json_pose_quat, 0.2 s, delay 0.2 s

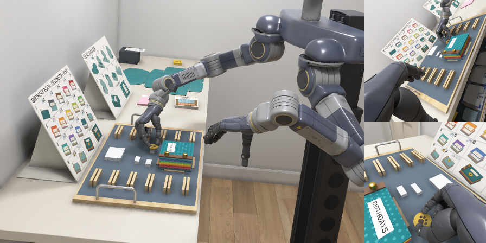R 504 -118 49, -20 51 -84, 93 36 0, 11, tips 15 28 124, 15 63 125, 7 44 70, -10 40 63, -21 39 57. L 375 324 207, 14 -21 -97, -54 80 -26, 96, tips 15 12 123, 21 -106 124, 4 -106 125, -13 -107 122, -28 -104 102. Base. Camera 835 1600 763, -23 -91 -34, -97 22 7
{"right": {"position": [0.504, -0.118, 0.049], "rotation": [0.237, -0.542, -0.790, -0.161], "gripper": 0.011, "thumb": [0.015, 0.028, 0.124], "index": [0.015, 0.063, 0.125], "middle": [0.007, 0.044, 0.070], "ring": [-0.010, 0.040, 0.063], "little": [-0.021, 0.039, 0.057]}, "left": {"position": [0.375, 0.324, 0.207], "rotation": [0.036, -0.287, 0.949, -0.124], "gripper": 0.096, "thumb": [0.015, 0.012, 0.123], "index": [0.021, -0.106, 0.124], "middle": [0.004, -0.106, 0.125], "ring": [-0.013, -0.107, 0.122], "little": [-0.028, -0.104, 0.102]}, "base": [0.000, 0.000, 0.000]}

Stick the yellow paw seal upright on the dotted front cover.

{"right": {"position": [0.487, -0.097, 0.093], "rotation": [0.221, -0.548, -0.792, -0.156], "gripper": 0.000, "thumb": [0.015, 0.030, 0.123], "index": [0.015, 0.060, 0.124], "ring": [-0.010, 0.041, 0.063]}}
